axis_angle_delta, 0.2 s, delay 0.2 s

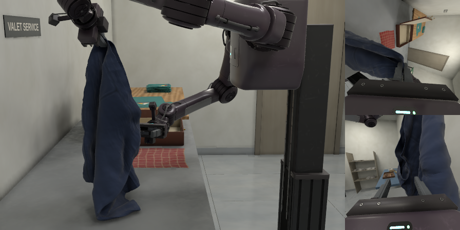R 435 -2 238, 25 96 14, 97 -25 0, 65. L 542 60 540, -19 -85 -50, -7 -49 87, 3. Base. Camera 346 1251 571, -1 -98 -21, -100 1 0

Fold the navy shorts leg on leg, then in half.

right position: 1.0 3.4 0.5; rotation: 0.10 -0.96 -0.26 0.1; gripper: 5.9
left position: 0.0 0.1 0.0; rotation: -0.71 0.68 0.20 0.1; gripper: 0.0
base: 0.0 0.0 0.0
